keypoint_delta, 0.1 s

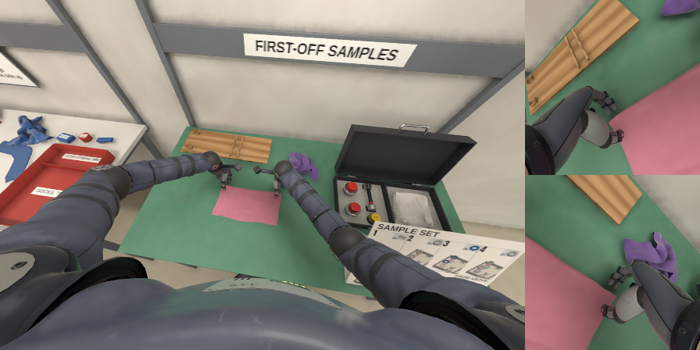R 67 756 393, -6 93 -37, 14 37 92, 40, tips 15 19 124, 24 74 125, 7 74 125, -10 40 66, -22 39 59. L -177 756 432, -6 93 -36, -14 -37 -92, 40, tips 15 -19 124, 24 -74 125, 7 -74 125, -10 -40 66, -21 -39 59. Base. Head 6 57. Camera 1636, 0 84 54, 100 0 0

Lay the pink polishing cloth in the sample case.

R501491501500502504499499496t499499500i500501500m500501500r500500500l501500500 L501491502499499496500502505t500500500i500500500m500500500r500500500l501500500 B500500500 E501500
